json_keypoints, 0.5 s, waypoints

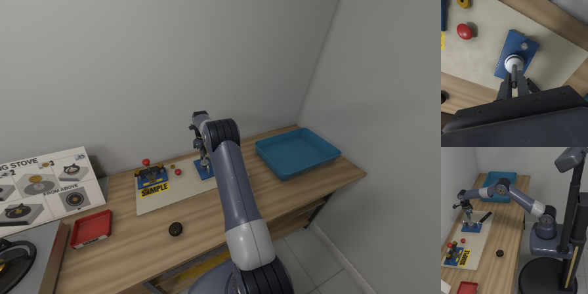R 682 -62 133, 0 0 -100, 66 -75 0, 13. Base. Camera 20 120 759, 70 -30 -65, -39 -92 0
{"arm": {"points": [682.3, -61.5, 253.3, 671.2, -49.1, 133.4, 693.1, -74.0, 133.3]}, "base": [0.0, 0.0, 0.000]}

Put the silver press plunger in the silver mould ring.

{"arm": {"points": [682.3, -61.7, 232.1, 673.4, -51.7, 112.1, 690.9, -71.7, 112.1]}, "base": [0.0, -0.1, -0.001]}
